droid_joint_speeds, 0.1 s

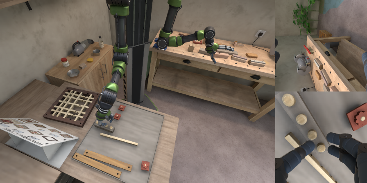R joints 37 -2 94 -22 -66 -139, 390 -489 94, -4 9 -99, -29 95 10, 19, tips 0 -19 146, 12 17 146, -12 17 147. L joints 43 -14 132 0 -92 0, 402 521 317, 66 62 -42, -31 -28 -91, 126, tips 0 75 145, 12 -74 147, -12 -74 147. Torso joints 830. Base. Camera 835 -545 882, -56 35 -75, 49 87 4

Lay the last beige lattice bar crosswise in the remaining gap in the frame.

[-0.32, 0.30, -0.35, 0.22, 0.19, -0.42, 0.85, 0.000, 0.000, 0.000, 0.000, 0.000, 0.000, 0.000, 0.000, 0.000, 0.00, 0.00, 0.00, 0.00, 0.00, 0.00, 0.00, 0.000, 0.000, 0.000, 0.000, 0.000, 0.000, 0.000, 0.000, 0.000, 0.000, 0.000, 0.000, 0.00]
